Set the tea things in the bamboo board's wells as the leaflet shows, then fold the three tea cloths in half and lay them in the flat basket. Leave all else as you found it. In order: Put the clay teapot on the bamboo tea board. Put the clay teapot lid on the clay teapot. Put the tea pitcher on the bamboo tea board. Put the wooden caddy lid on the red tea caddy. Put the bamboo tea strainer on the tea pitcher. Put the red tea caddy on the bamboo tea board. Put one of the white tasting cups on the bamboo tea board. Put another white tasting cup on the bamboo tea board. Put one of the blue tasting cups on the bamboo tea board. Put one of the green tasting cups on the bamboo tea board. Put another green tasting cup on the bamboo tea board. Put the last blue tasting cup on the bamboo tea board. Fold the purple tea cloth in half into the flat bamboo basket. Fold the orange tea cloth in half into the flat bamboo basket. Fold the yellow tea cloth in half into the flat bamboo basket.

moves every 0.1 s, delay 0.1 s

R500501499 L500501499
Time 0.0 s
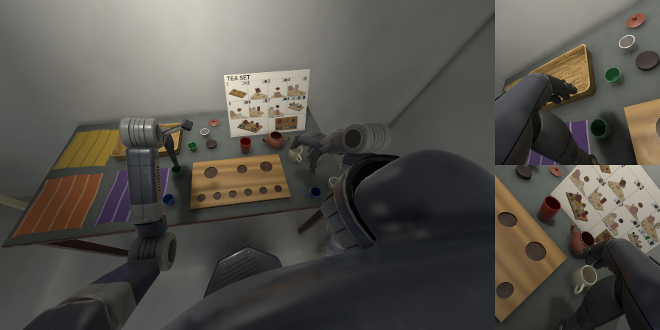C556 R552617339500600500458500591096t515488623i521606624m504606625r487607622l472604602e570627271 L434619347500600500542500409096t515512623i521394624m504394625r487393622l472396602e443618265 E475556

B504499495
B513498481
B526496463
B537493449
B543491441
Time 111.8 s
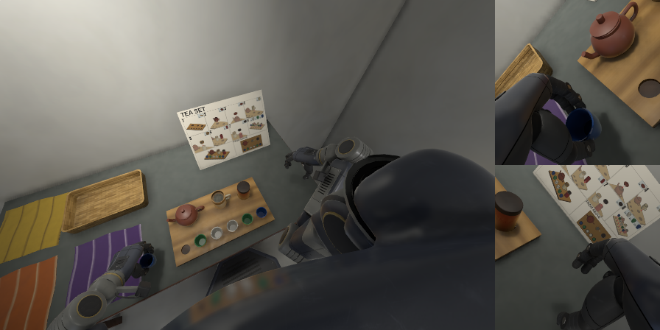C556 R552637339500600500430500571064t515507625i524586626m506586625r490540566l479539560e540631271 L421660265499600500517500401037t515483624i524430625m506430625r490458556l478458551e470611177 E475556

L533501514500500499500
L532501514
L531502514
L525507511
L519511508
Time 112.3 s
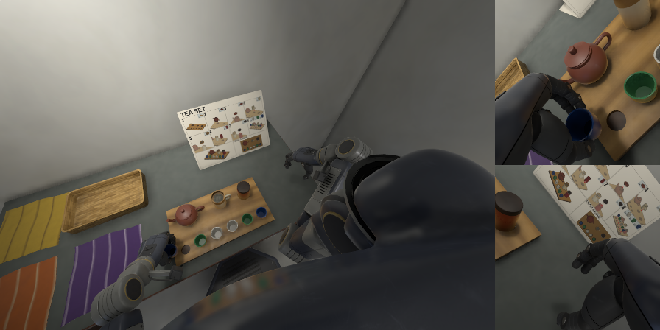C556 R552637339500600500430500571064t515507625i524586626m506586625r490540566l479539560e540631271 L439661272500600500517500401037t515483624i524430625m506430625r490458556l478458551e473610176 E475556

L511513504
L505512501
L502508500
hold
L500501500
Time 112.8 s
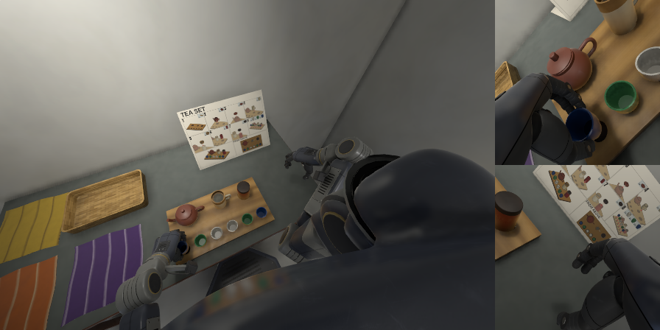C556 R552637339500600500430500571064t515507625i524586626m506586625r490540566l479539560e540631271 L443666274500600500517500401037t515483624i524430625m506430625r490458556l478458551e474610176 E475556

hold
hold
hold
L499501500
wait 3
L500504500
L500507500
L501508499500500501500
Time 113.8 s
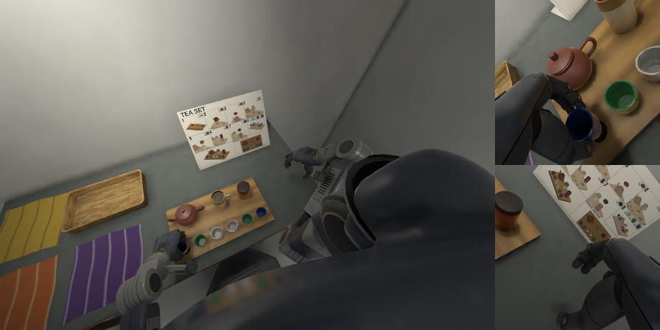C556 R552637339500600500430500571064t515507625i524586626m506586625r490540566l479539560e540631271 L443667274500600500517500401037t515483624i524430625m506430625r490458556l478458551e473610177 E475556

L501508499
L500507499
L500505500
L500505500
L500505500
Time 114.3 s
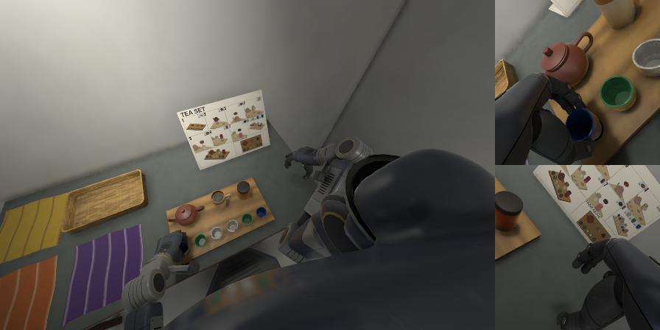C556 R552637339500600500430500571064t515507625i524586626m506586625r490540566l479539560e540631271 L443670274499600500517500401037t515483624i524430625m506430625r490458556l478458551e473610177 E475556

L500505499
L500505499
hold
L500502500
hold
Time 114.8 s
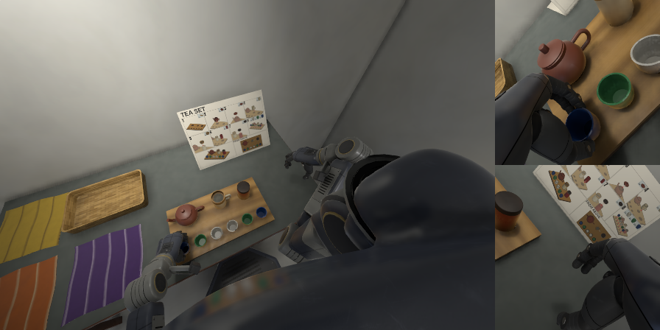C556 R552637339500600500430500571064t515507625i524586626m506586625r490540566l479539560e540631271 L443672274499600500517500401038t515483624i524430625m506430625r490458556l478458551e473610177 E475556

hold
Lt500489499i500504500m500505499r500499500
Lt500496500i500501500m500502500
Lt500501500i500499500m500499500r500501500
Lt500502500i500498500m500498500r500501500
Lt500503500i500497500m500497500
Lt500504500i500496500m500496500
Lt500510500i500486500m500486500r500500503l500501504
Lt500507500m500487500r500501504l500501503
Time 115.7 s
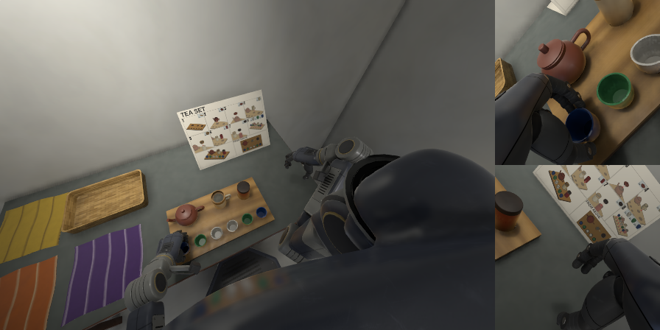C556 R552637339500600500429500571064t515507625i524586626m506586625r490540566l479539560e540631271 L443672274499600500517500401051t515489625i524423626m506423626r490458557l478459552e473610177 E475556

Lt500504500r500501507l501502506
Ll500501503
Lr500500504l500500503
Lr500500502l500500502
Lr500500502l501501502
Ll501500501
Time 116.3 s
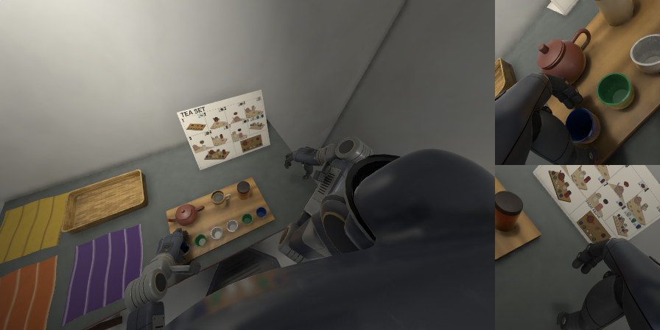C556 R552637339500600500430500571064t515507625i524586626m506586625r490540566l479539560e540631271 L443672274499600500517500401064t515493625i524414626m506414626r490460565l479461559e473610177 E475556

Ll501500501
L500500500
L500496500
L500490500
L500483499
L500478499
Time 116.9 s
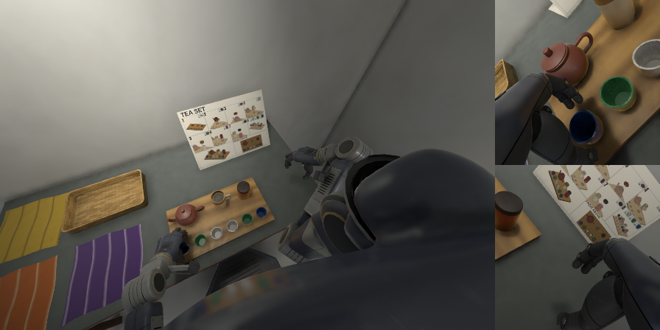C556 R552637339500600500429500571064t515507625i524586626m506586625r490540566l479539560e540631271 L443667274499600500517500401064t515493625i524414626m506414626r490459566l479461559e474610176 E475556

L500475500
L499474500
L498474501
L497474504500499500500
L495472508500498500500
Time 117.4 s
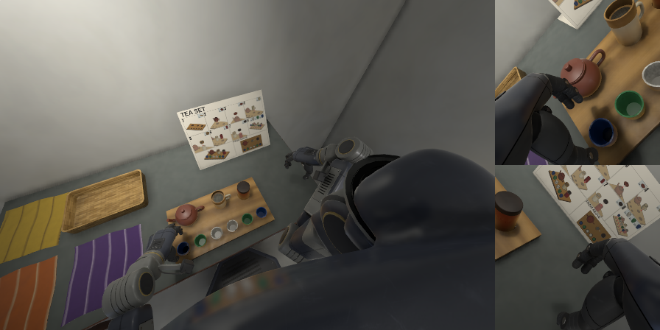C556 R552637339500600500430500571064t515507625i524586626m506586625r490540566l479539560e540631271 L442652275499600500518500402064t515493625i524414626m506414626r490459566l479461559e474611178 E475556

L494471510500498500500
L493474511500497500500
L492478510
L494484508500498500500
L496490505
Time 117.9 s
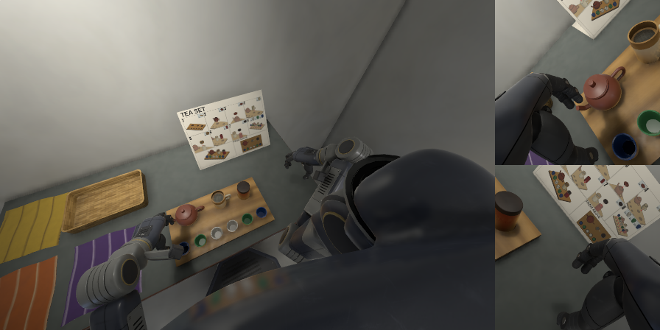C556 R552637339500600500430500571064t515507625i524586626m506586625r490540566l479539560e540631271 L439639280499600500522500402064t515493625i524414626m506414626r490459566l479461559e469620189 E475556

hold
hold
L500501500
hold
hold
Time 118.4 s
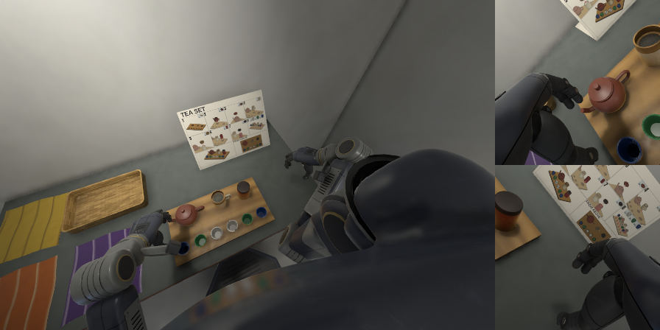C556 R552637339500600500430500571064t515507625i524586626m506586625r490540566l479539560e540631271 L438638281499600500522500403064t515493625i524414626m506414626r490459566l479461559e468622191 E475556

B500504500
B500511500
R499500499 B500519500
R498499498500500500500 L498501498500500499500 B500527500
B500534500
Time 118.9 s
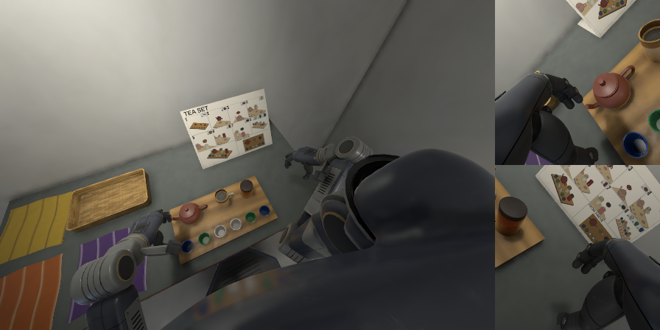C556 R552637338500600500429500571064t515507625i524586626m506586625r490540566l479539560e539631271 L438638281499600500522500403064t515493625i524414626m506414626r490459566l479461559e467622191 E475556

B500541500
B500547501
B500553501
R498501499 B500557500
B500562500
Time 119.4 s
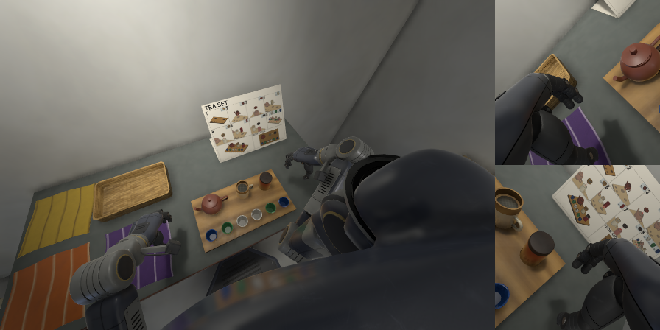C556 R552637338500600500430500571064t515507625i524586626m506586625r490540566l479539560e540631272 L438638281499600500522500403064t515493625i524414626m506414626r490459566l479461559e467622191 E475556

B500565500
B500568501
B500569501
B500571500
B500571500
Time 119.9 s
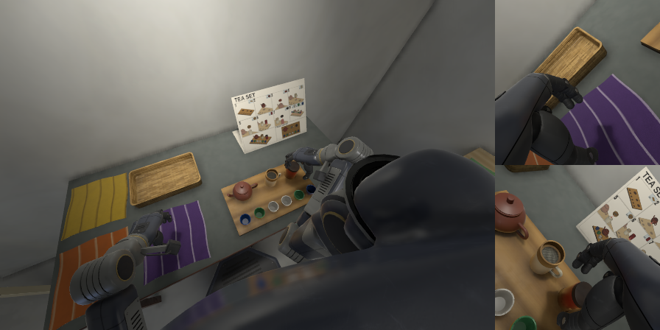C556 R552638339500600500429500571064t515507625i524586626m506586625r490540566l479539560e540631271 L438638281500600500522500403064t515493625i524414626m506414626r490459566l479461559e468622191 E475556

B500570500
B500568501
B500565501
B500562500
R501501500 B500558500
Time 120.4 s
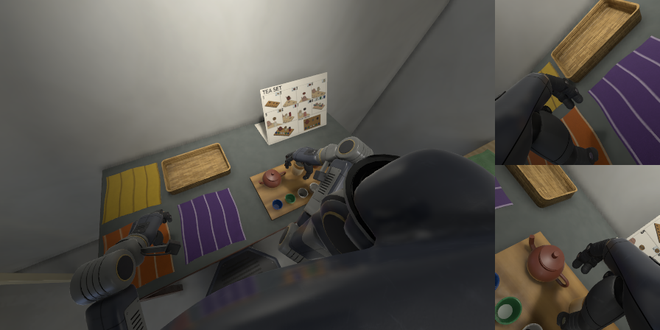C556 R552637339500600500430500571064t515507625i524586626m506586625r490540566l479539560e540631272 L438638281500600500522500403064t515493625i524414626m506414626r490459566l479461559e468622192 E475556

B500553500
B500547501
B500541500
B500534500
B500527500
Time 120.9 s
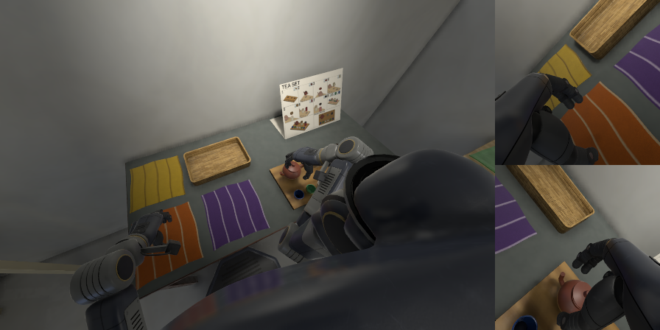C556 R552637339500600500430500571064t515507625i524586626m506586625r490540566l479539560e540631272 L438638281500600500522500403064t515493625i524414626m506414626r490459566l479461559e468622192 E475556

B500519500
B500512500
hold
hold
hold
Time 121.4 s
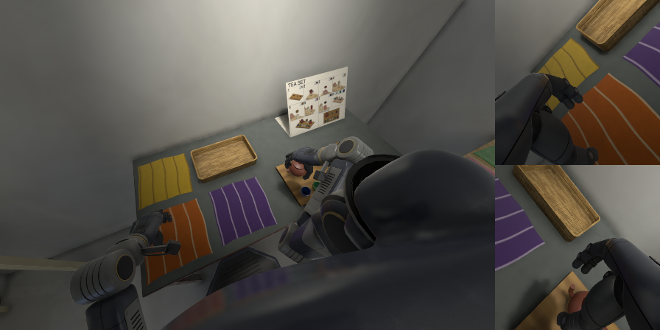C556 R552637339500600500430500571064t515507625i524586626m506586625r490540566l479539560e540631272 L438638281500600500522500403064t515493625i524414626m506414626r490459566l479461559e468622192 E475556

E510500
E535500
E566500
E589499
E593499
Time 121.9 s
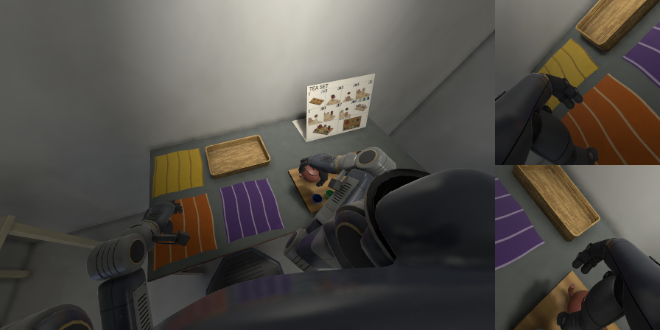C556 R574637325500600500447500585064t515507625i524586626m506586625r490540566l479539560e547631263 L450638294500600500500500400064t515493625i524414626m506414626r490459566l479461559e459622201 E488556

E575499
hold
hold
hold
hold
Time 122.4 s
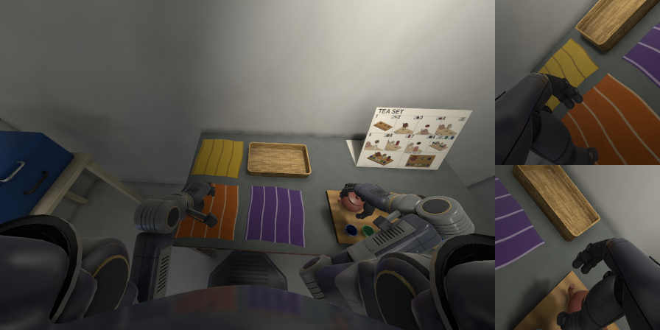C556 R595638304500600500471500596064t515507625i524586626m506586625r490540566l479539560e553631250 L467638306500600500474500403064t515493625i524414626m506414626r490459566l479461559e452622213 E503556

hold
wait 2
R495503500500501500500t500504500i500496500m500495500
R488505501500502500500 L501501500t500497500i499503500m500504500
R480507502500504500500t500504500i500496500m500495500 L505504500t500491500i499504500m500505500
R472509503500506500500t500504500i500495500m500495500 L511507501t500491500i500504500m500505500
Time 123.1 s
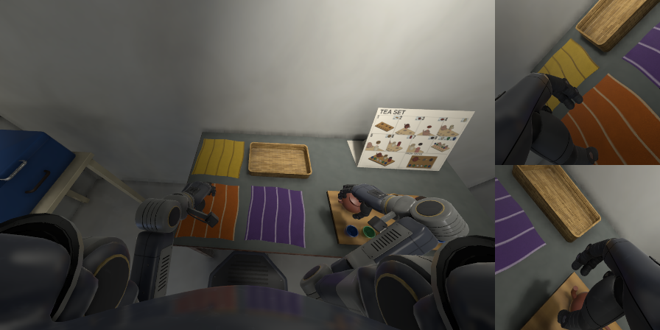C556 R590639304500600500474500597056t515511625i524582626m506582625r490540566l479539560e552631240 L468638306500600500474500403058t515490625i524416626m506417626r490459566l479461559e451622213 E503556

R465512504500507500500t500504500i500495500 L519511503500501500500t500496500i500505500m500505500
R459514505500508500500t500504500 L527516505t500497500i500505500m500504500
R457516505501509500500t500502500 L535520507500501500500t500499500i500501500m500501500
R460517505501508500500t500507499i500496499m500496499r500500499l500500499 L541522509500502500500t501493499i500503499m500503499r500500499l500500499
R469520504501506500500t500502500i500499500m500499500r500501500l501500500 L543524509t500498500i500502500r500501500l500500501
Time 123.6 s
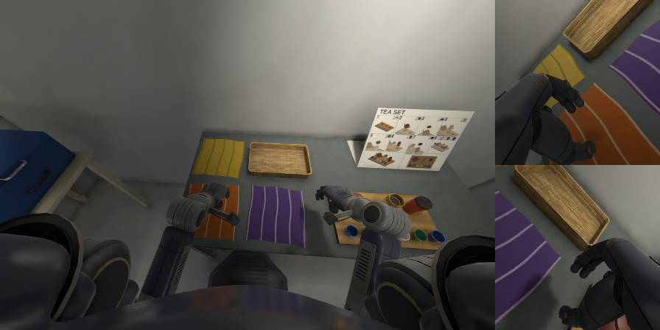C556 R569647307500600500488500599046t515516624i524576625m506577625r490540566l479539559e558624213 L484647309499600500472499404046t515483625i524421625m506422625r490459566l479461559e448625219 E503556

R479524503501504500500t500501500i500501500r500500501 L543525509501501499500t500501500i500501500m500501500r500500501
R487527501500502501500t500498500r500500501l500500501 L543524508501502499500r500500501l500500501
R493529500500501501500 L540524507t500502500
R497530500500501500500 L532525506
R499530500 L523527504500501499500
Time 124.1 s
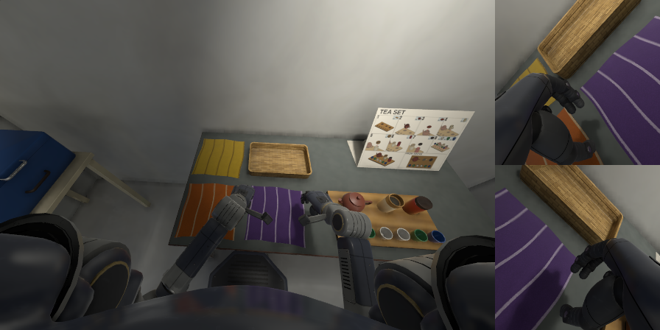C556 R562661308500600500493500600046t515517624i524577625m506577625r490540566l479539560e560621206 L506660314499600500470500405046t515484625i524423625m506423625r490460566l478461560e446629233 E503556

R499529500 L514528502
R498528499 L507529500
R499524499 L503527500
R499519500 L502523499500500500500
R499513500 L501516499
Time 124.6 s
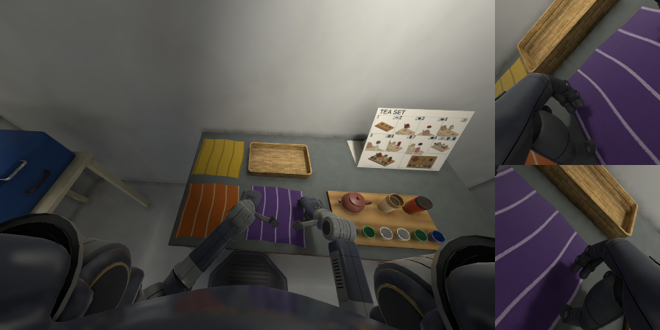C556 R562674308500600500493500600046t515517624i524577625m506577625r490540566l479539560e561620205 L510674314500600500469500405046t515484625i524423625m506423625r490460566l478461560e446629234 E503556

R500509500 L500511499
R500508500 L499508500
R500508500 L499508500
R499508500 L500508500
R499507500 L500507500
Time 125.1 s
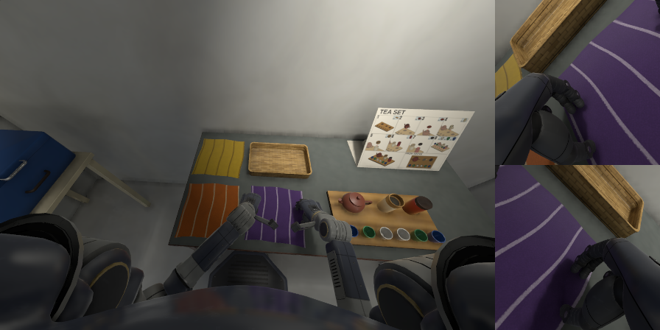C556 R562679308500600500493500600046t515517624i524577625m506577625r490540566l479539560e561620206 L510679314500600500469500405046t515484625i524423625m506423625r490460566l478461560e446629234 E503556

L500505500
R500502499
Rm500501500 Lm500499500
hold
Lt500499500
R500502500
Rt500502500i500497500m500497500 L500503500t500497500i500503500m500502500
Rt501510499i500495499m500496499r500500499l500500499 Lt501489498i500505499m500504499r500500499l500500499
Rt502521496i499490498m500491498r500500497l501500497 Lt502478496i499510499m500509498r500500497l501500497
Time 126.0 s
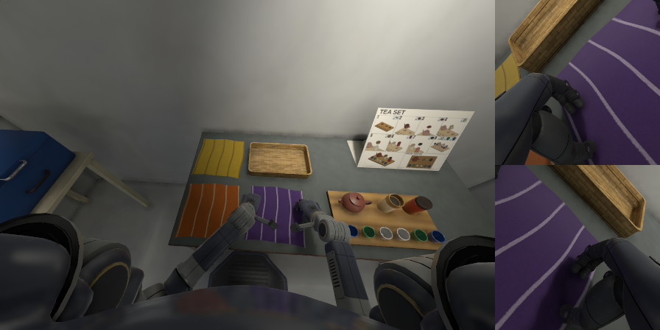C556 R562680308500600500493500600044t515517624i524576625m506576625r490540566l478539560e561620206 L511680315500600500469500405045t515484625i524424625m506424625r490460566l478461560e447629234 E503556

R500502500t502528493i499487498m500488497 Lt502470492i499514497m500513496
Rt501518496i499491499m500491498r500500497l501501497 Lt501480495i499511498m500510498r500500497l501499497
Rt500504500m500496500r500500497l501500497 Lt500495499i500507499m500505500r500500497l501500497
Rt499496502i500500501r500500498l500500499 Lt499504502m500500501r500500498l500500499
Rt499489503i501504501m500503502r500500501l500500501 Lt499511504i500497501m500496502r500500501l500500501
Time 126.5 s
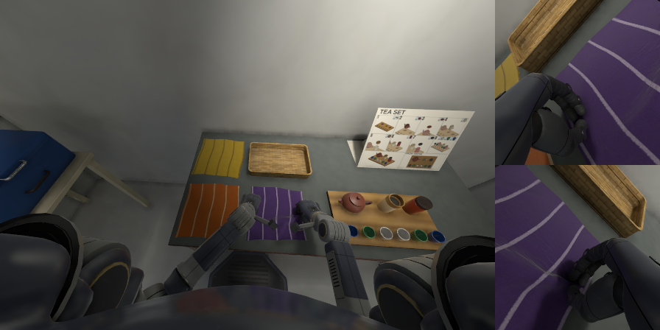C556 R562680308500600500493500600009t517541620i523563624m506564623r490540562l479539555e561620206 L511680315500600500469500405007t517458619i523436623m506437622r490460562l479460556e446629234 E503556

Rt499484503i501507501m500506502l500500502 Lt499517504i501493501m500493502l500500504
Rt499485503i501508501m500507502r500500502l500499503 Lt499516504i501492502m500492503r500500502
Ri501507501m500506501r500500502l500500502 Lt499512502i501492502m500493502r500500502l500500502
Rt499494501i500505501m500505501r500500502l500500502 Lt500508502i501494502m500494502r500500502
Rt500495501i500502501 Lt500507501i500494501m500495501r500500502
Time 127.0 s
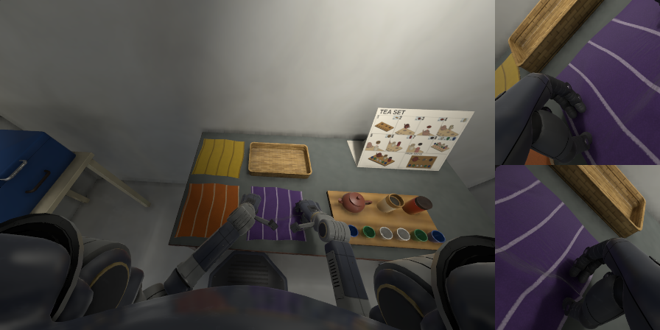C556 R562680308500600500493500600032t515525624i524572625m506571625r490540564l479539558e561620206 L511680314500600500469500405030t515475624i524430625m506430625r490460564l479461559e446629234 E503556

Rt500495501m501503501r500500501 Lt500506501m500495501
hold
Lt500505500
Rt500504500i500497500m500499500 Lt500496500i500502500m500501500
Rt501516497i499492498m499493498r500501498l500500498 Lt501485497i500508498m500507498r500500498l500500499
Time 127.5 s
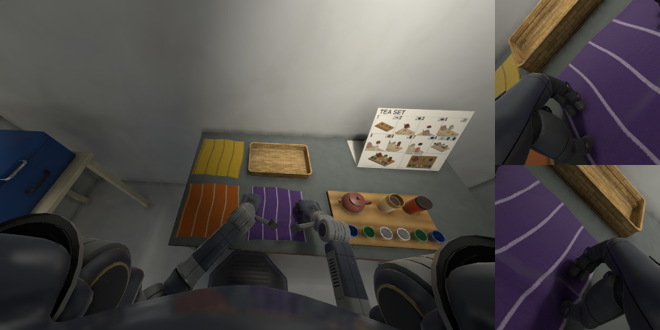C556 R562680308500600500493500600036t515522624i524572626m507573625r490540566l479539559e561620206 L511680315500600500469500405036t515478624i523427626m506427625r490460566l479461559e446629234 E503556

Rt502526492i499486496m499488496r500500497 Lt502475493i499513497m500512496r500500497l500500497
Rt502525492i499487496m499488496l501500497 Lt503473491i499514497m499513496l501500497
Rt502518493i499490497m500490497r500500497 Lt502481493i499512497m499510497r500500497
Rt500506499i499495500m500495500r500500497l501501498 Lt501493498i499507498m500505499r500500497l501499498
Rt501507498i499493499m500495500l500500498 Lt498520508i501495503m501495504r500500504l500501503
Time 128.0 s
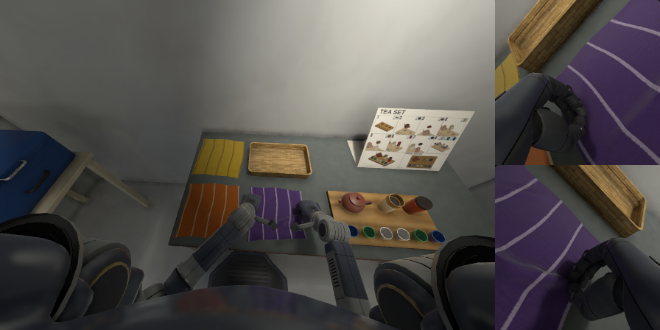C556 R562680308500600500493500600000t517546619i523559623m506559621r491540561l479539556e561620206 L511680314500600500469500405000t517450617i523441623m505442621r490460562l479460556e446629234 E503556

Rr499500497l500500498 Lt498514506i501496502m501495503r500500504l500501503
Rt501511496i499490497m500494498l500500498 Lt498514505i501496502m500497503l500501504
Rt501509497i499491498m500495499r500501497l500501498 Lt500500501l500500501
Rt500506498i499493498m500497499r500501498l500501498 Lt501493499i500501500m500503500r500499498l500499498
Rt500502500i500494499m500498500r500501498l500501498 Lt501486496i499504499m500505498r500500497l501500497
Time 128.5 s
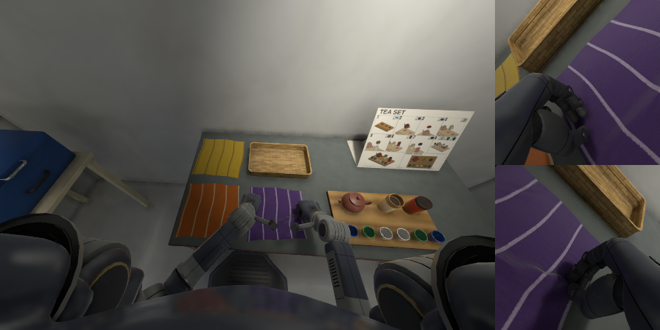C556 R562680308500600500493500600000t517545620i523558624m506557623r490541558l479540553e561620206 L511680314500600500469500405010t515464623i523439624m506439624r490460565l479461559e446629234 E503556

Rt500510496i499490497m500495498r500501499l500501499 Lt502479491i499509497m500509496l501500497
Rt501515494i498488496m499492497r500502499l500501499 Lt502480491i499510497m499510496r500500497l501500498
Rt501516493i498487495m499492496 Li499509497r500500497l500500498
Rm499492496 Lt499512506i501498502m500497504r500500504l500500504
Rt501516492m500492496 Lt499510505i500500501m501499503
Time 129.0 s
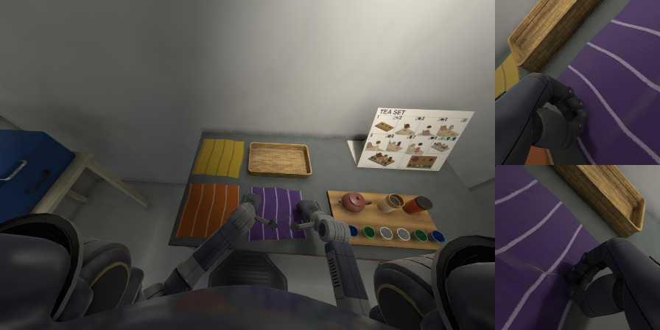C556 R562680308500600500493500600000t517546621i524558625m505555623r490543556l478542551e561620206 L511680315500600500469500405000t516451620i523443624m505445623r491460562l479461556e447629234 E503556

L500502499t499507504i500501501m501500502
Ri497487495 Lt499499502i500502501m500503501l500500501
Rt501516492 Li500503501m500504501
Lt500496500i500504500m500504500
L500502499t500495500i500506500m500505500
